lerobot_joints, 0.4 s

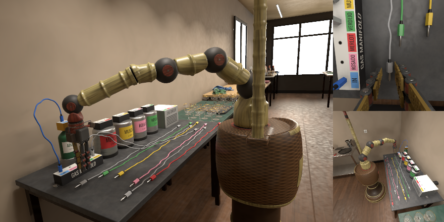R joints -41 54 33 24 -3 68 -51, 659 522 850, 4 -3 -100, -100 -4 -4, 28. Torso joints 209. Base. Camera -140 1105 1265, 50 -84 -21, -87 -50 -6
{"j1.pos": -40.7, "j2.pos": 53.6, "j3.pos": 33.3, "j4.pos": 24.2, "j5.pos": -3.0, "j6.pos": 67.9, "j7.pos": -50.6, "grip.pos": 21, "t1.pos": 209.2, "forward.pos": 0.0, "left.pos": 0.0, "turn_left.pos": 0.0}

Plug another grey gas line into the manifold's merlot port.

{"j1.pos": -39.7, "j2.pos": 56.4, "j3.pos": 33.0, "j4.pos": 23.7, "j5.pos": -0.1, "j6.pos": 66.1, "j7.pos": -51.0, "grip.pos": 21, "t1.pos": 209.3, "forward.pos": 0.1, "left.pos": 0.0, "turn_left.pos": 0.0}
